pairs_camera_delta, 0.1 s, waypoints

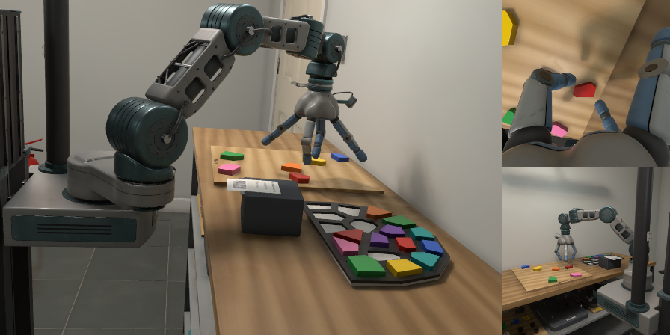R 150 -31 1239, -9 96 26, -38 21 -90, 56, tips 0 -38 158, 124 0 138, 0 38 158, -124 0 138. Base. Camera 359, 9 -96 -26

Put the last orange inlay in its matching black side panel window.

position x=-9 y=-9 z=+31 rotation rx=+0.3 ry=-1.5 rz=-0.1 grip=+1 thumb thumb_x=+0 thumb_y=+0 thumb_z=+1 index index_x=+0 index_y=+0 index_z=+0 middle middle_x=+0 middle_y=+0 middle_z=+0 ring ring_x=+0 ring_y=+0 ring_z=+0 | base forward=+0 left=+0 turn_left=-0.1
